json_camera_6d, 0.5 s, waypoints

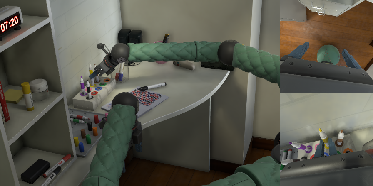R -224 -85 2058, -66 46 59, 39 -46 79, 15. L -32 222 1463, 7 87 48, 44 -46 77, 110. Base. Camera 1768, -7 -87 -49
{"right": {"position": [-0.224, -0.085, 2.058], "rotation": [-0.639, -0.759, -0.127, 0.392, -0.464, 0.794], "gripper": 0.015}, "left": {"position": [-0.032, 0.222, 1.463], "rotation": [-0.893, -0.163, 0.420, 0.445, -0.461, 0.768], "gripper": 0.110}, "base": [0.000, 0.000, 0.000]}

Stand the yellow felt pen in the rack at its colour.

{"right": {"position": [-0.223, -0.073, 2.065], "rotation": [-0.644, -0.753, -0.136, 0.384, -0.472, 0.793], "gripper": 0.000}, "left": {"position": [-0.032, 0.222, 1.462], "rotation": [-0.893, -0.162, 0.420, 0.445, -0.460, 0.768], "gripper": 0.110}, "base": [0.000, 0.000, 0.001]}
